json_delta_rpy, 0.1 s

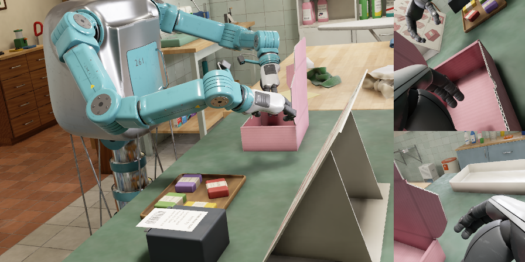R 581 -192 137, -18 78 -60, 98 16 -8, 57, tips 15 11 125, 21 83 126, 4 82 125. L 509 51 79, -2 -1 -100, -39 92 0, 57, tips 15 -11 124, 21 -83 125, 5 -83 125. Base. Camera 933 -1423 501, -40 87 -29, 92 38 -13

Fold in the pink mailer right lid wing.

{"right": {"position": {"x": 7.0, "y": 3.3, "z": 0.5}, "rotation": {"roll": 4.1, "pitch": 3.4, "yaw": -4.9}}, "left": {"position": {"x": 0.1, "y": 0.1, "z": -14.2}, "rotation": {"roll": 0.0, "pitch": -0.2, "yaw": -0.1}, "grip": 0.60}}
